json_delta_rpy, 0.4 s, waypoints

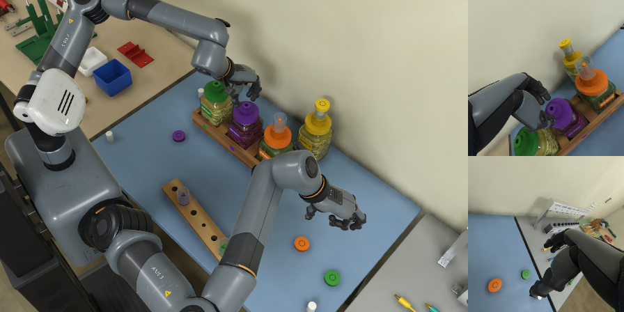R 500 -420 250, -1 -1 -100, 71 -70 -1, 85, tips 17 -4 124, 28 97 125, 6 98 124, -13 40 66. L 572 16 225, 1 -1 -100, -100 0 -1, 32, tips 16 -23 123, 26 -71 125, 6 -72 125, -13 -40 67. Base. Camera -1 -706 1207, 35 47 -81, 81 -58 1

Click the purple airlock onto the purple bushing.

{"right": {"position": {"x": -0.6, "y": 0.0, "z": 0.2}, "thumb": {"thumb_x": 0.1, "thumb_y": 0.0, "thumb_z": 0.0}, "index": {"index_x": -0.4, "index_y": -0.7, "index_z": 0.0}, "middle": {"middle_x": 0.0, "middle_y": 0.2, "middle_z": 0.0}, "ring": {"ring_x": -0.1, "ring_y": -0.2, "ring_z": -0.5}}, "left": {"position": {"x": -101.9, "y": -28.3, "z": -20.3}, "rotation": {"roll": 0.1, "pitch": 0.0, "yaw": 0.0}, "grip": 0.48, "thumb": {"thumb_x": -0.1, "thumb_y": 7.0, "thumb_z": 0.1}, "index": {"index_x": 0.9, "index_y": -7.0, "index_z": 0.1}, "middle": {"middle_x": 0.0, "middle_y": -6.6, "middle_z": -0.1}, "ring": {"ring_x": -0.1, "ring_y": -0.1, "ring_z": -0.4}}}
